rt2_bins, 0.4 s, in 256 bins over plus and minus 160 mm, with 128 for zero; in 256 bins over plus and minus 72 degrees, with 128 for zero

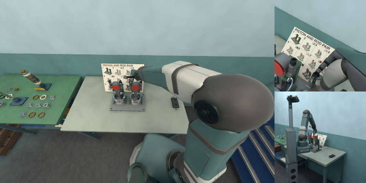R 400 458 315, -13 30 -95, 88 47 3, 7, tips 17 29 124, 16 56 125, 6 44 64. Base. Head 26 55. Camera 4 205 842, 51 25 -82, 44 -90 0

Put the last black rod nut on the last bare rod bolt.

0 128 128 128 128 128 128 224 128 116 130 126 140 131 128 128 128 128 128 128 128 128
